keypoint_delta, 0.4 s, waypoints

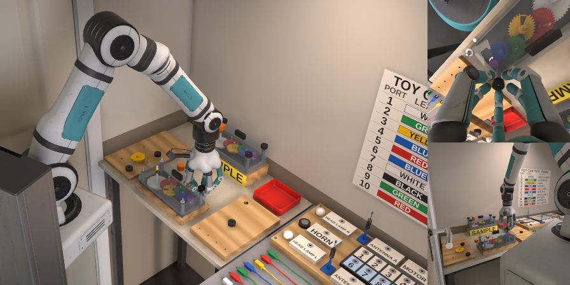R 35 1036 1232, 0 100 0, 77 1 64, 32, tips 0 -24 146, 23 -7 146, 14 19 146, -14 19 146, -23 -8 147. Base. Camera 1928, 4 58 82, 100 -7 0

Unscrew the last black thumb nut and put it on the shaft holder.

R501500500488499541510499458t500501500i500500500m500500500r501499499l500500500
